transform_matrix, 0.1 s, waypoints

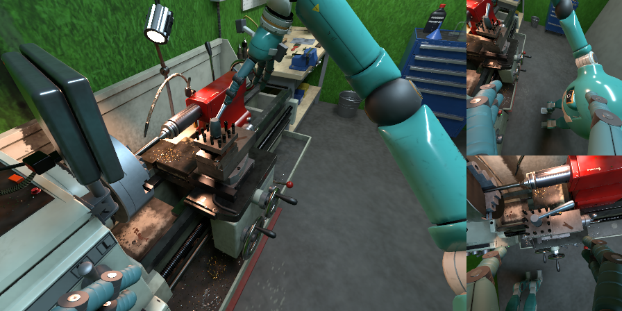R 581 -384 1285, 38 4 -92, -9 -99 -8, 121, tips 0 -70 146, 12 68 147, -12 68 147. L 393 77 1325, -17 -75 -64, -98 4 22, 126, tips 0 75 145, 12 -74 147, -12 -74 147. Camera 340 88 1522, 39 -65 -65, -87 -49 -3
right matrix: 0.919 -0.094 0.382 0.581 -0.116 -0.993 0.036 -0.384 0.376 -0.077 -0.924 1.285; gripper: 0.121; thumb: 0.000 -0.070 0.146; index: 0.012 0.068 0.147; middle: -0.012 0.068 0.147
left matrix: 0.137 -0.976 -0.170 0.393 -0.661 0.038 -0.750 0.077 0.738 0.215 -0.640 1.325; gripper: 0.126; thumb: 0.000 0.075 0.145; index: 0.012 -0.074 0.147; middle: -0.012 -0.074 0.147

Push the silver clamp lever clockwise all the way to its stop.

right matrix: 0.926 -0.095 0.364 0.569 -0.117 -0.992 0.038 -0.385 0.358 -0.077 -0.930 1.288; index: 0.012 0.068 0.146
left matrix: 0.137 -0.976 -0.169 0.393 -0.661 0.037 -0.750 0.077 0.738 0.215 -0.640 1.325
